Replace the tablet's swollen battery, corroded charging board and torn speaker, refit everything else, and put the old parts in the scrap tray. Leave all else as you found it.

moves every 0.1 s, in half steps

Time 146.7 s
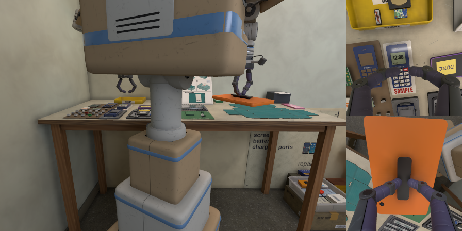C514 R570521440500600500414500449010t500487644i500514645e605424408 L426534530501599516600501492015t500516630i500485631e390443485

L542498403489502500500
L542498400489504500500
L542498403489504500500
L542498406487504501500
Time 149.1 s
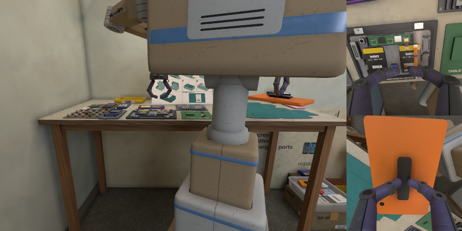C514 R614521442500600500420500441010t500487644i500514645e652424415 L482534479500600500600500498015t500516630i500485631e434443472

B510474508
B505486505
hold
hold
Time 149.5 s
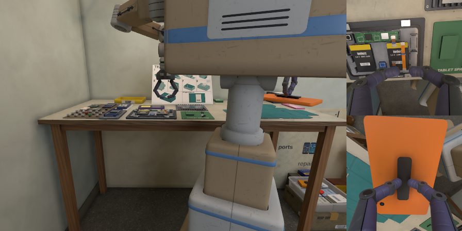C514 R620521443500600500421500439010t500487644i500514645e659424417 L488534478500600500600500499015t500516630i500485631e440443469

hold
hold
hold
hold
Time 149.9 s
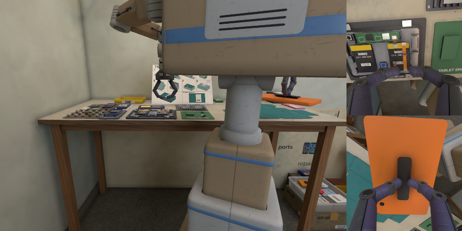C514 R620521443500600500421500439010t500487644i500514645e659424416 L487534478500600500600500499015t500516630i500485631e440443470

hold
L500498497500498500500i500499500
L506496497497490497500t500511500i500489500
L513496496494480494500
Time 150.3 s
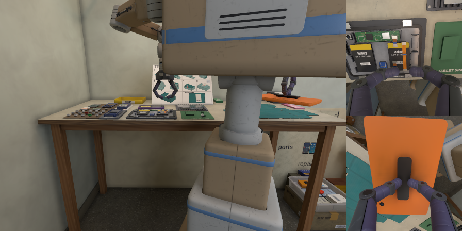C514 R620521443500600500421500439010t500487644i500514645e659424416 L488534478501600499600499502020t500519630i500482631e440443470

L523498495492470491500
L531498492490466490500
L535498490490466490500
L538498490490464490500
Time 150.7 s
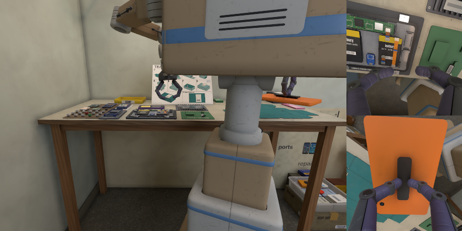C514 R620521443500600500421500439010t500487644i500514645e659424416 L493534477508600494597494523036t500527630i500474631e440444470

L540500489490464490500
L540500489490464490500
L541500491490464490500
L540500489490466490500
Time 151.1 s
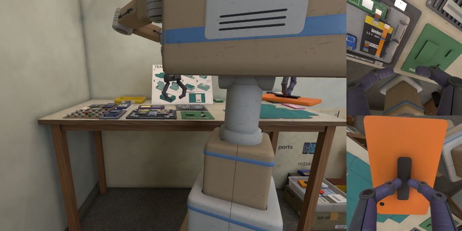C514 R620521443500600500421500439010t500487644i500514645e659424416 L501535475517598490587490548037t500527630i500474631e442446472

L540500489490464490500
L540500489490464490500
L540500489490464490500
L540500489490466490500
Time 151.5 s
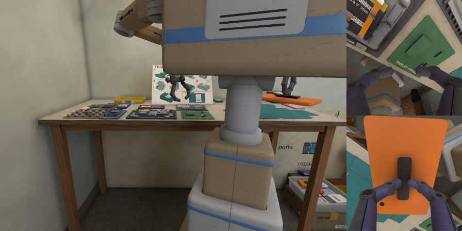C514 R620521443500600500421500439010t500487644i500514645e659424416 L510536473527596488570489571037t500527630i500474631e443448472

L541500491492464489500e508504506
L541500491492464489500e507508504
L540500489490466490500e504510504
L538500488490464490500
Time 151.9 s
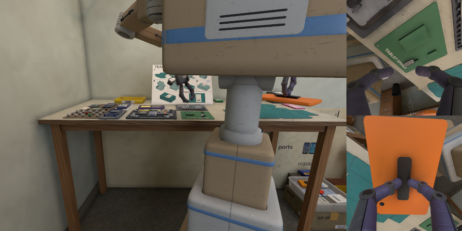C514 R620521443500600500421500439010t500487644i500514645e659424416 L519536472537593490548490587037t500527630i500474631e444449473

L538502488490464490500
L540506489490464490500
L538520490490464490500
L534534489492466489500
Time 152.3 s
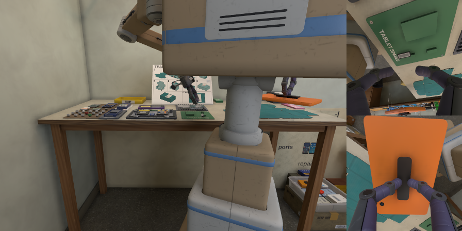C514 R620521443500600500421500439010t500487644i500514645e659424416 L529539470546589495519496598037t500527630i500474631e446454475

L524546490493470490500
L514552494493474493500
L509538497
L506516497501496499500
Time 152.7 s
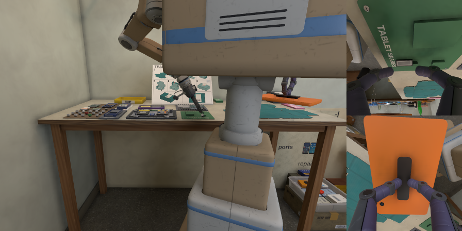C514 R620521443500600500421500439010t500487644i500514645e659424416 L533548469551586499501501600037t500527630i500474631e448462474

L504504496
hold
L500498497500500500500
hold
L501498499
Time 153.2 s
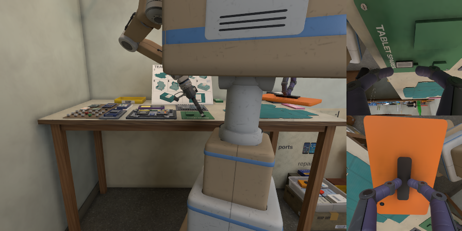C514 R620521443500600500421500439010t500487644i500514645e659424416 L533550469551586500501500600037t500527630i500474631e448463474

L506504497500500506500
L509510497500500511500
L510512499
L507508499
